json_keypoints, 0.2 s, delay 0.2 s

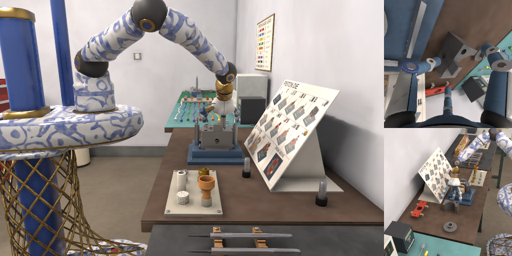R 537 -22 79, 11 48 -87, 21 84 50, 102, tips 0 -25 147, 66 38 147, -66 38 147. Base. Camera 179 -1050 337, 22 95 -24, 97 -23 -1
{"arm": {"points": [523.7, -79.6, 183.5, 524.6, -73.0, 49.0, 550.2, 30.0, 109.8], "thumb": [0.0, -24.7, 146.8], "index": [66.2, 38.4, 147.0], "middle": [-66.1, 37.9, 146.8]}, "base": [0.0, 0.0, 0.000]}

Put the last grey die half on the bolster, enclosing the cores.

{"arm": {"points": [527.4, -61.9, 153.0, 528.3, -55.4, 18.5, 553.9, 47.6, 79.2], "thumb": [0.0, -24.2, 146.8], "index": [66.1, 38.5, 147.0], "middle": [-65.9, 37.8, 146.9]}, "base": [-0.2, -0.1, 0.000]}
